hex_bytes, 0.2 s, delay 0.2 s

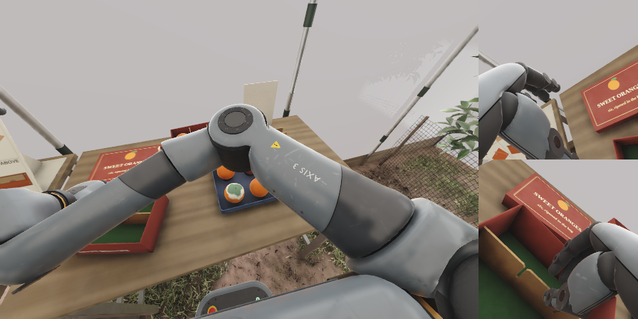R -364 405 195, 1 100 3, -20 -3 98, 18, tips 17 29 124, 25 64 125, 6 64 125, -14 64 121. L -484 167 239, 0 100 1, 37 1 -93, 96, tips 17 13 122, 29 -106 123, 6 -107 125, -18 -107 121. Base. Head -12 47. Camera 505, 0 73 69, 100 0 0

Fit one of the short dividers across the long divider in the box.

62F8D87AC8098077DACF6800800800800800800800800800800800800800800800800800800000800800800800800800800800800800800800800800800800800
